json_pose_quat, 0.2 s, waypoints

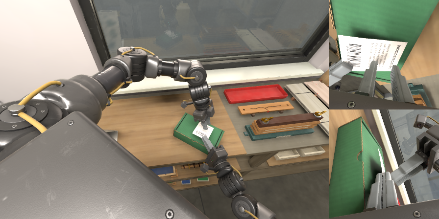R 487 102 100, 56 82 -11, 17 1 98, 0. L 553 133 113, 3 -38 -93, 100 9 0, 24. Base. Head 38 52. Camera 110 46 743, 49 38 -78, 61 -79 0
{"right": {"position": [0.487, 0.102, 0.100], "rotation": [0.155, 0.269, 0.695, 0.649], "gripper": 0.000}, "left": {"position": [0.553, 0.133, 0.113], "rotation": [0.141, 0.661, 0.725, -0.130], "gripper": 0.024}, "base": [0.000, 0.000, 0.000], "head": [0.661, 0.901]}

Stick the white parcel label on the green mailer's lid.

{"right": {"position": [0.487, 0.102, 0.096], "rotation": [0.155, 0.270, 0.695, 0.648]}, "left": {"position": [0.552, 0.131, 0.099]}}
